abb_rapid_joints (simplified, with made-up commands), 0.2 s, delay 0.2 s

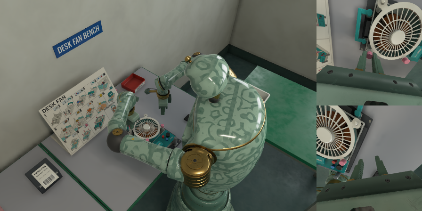R joints 52 54 -64 133 105 -122 92, 338 -220 111, 0 -1 -100, 35 -94 1, 34. L joints 91 -2 -104 73 114 -90 -7, 468 -61 104, 0 0 -100, -94 34 0, 17. Torso joints 330. Base. Camera 43 669 1231, 22 -61 -76, -94 -34 0
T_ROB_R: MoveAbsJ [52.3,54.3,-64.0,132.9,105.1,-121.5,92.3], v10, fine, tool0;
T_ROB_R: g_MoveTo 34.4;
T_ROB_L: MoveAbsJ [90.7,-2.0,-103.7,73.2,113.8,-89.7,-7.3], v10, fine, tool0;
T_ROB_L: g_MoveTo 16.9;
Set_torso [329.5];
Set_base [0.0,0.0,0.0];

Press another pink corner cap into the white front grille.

T_ROB_L: MoveAbsJ [89.2,-2.1,-104.0,72.4,112.3,-88.8,-8.1], v50, fine, tool0;
T_ROB_L: g_MoveTo 8.8;
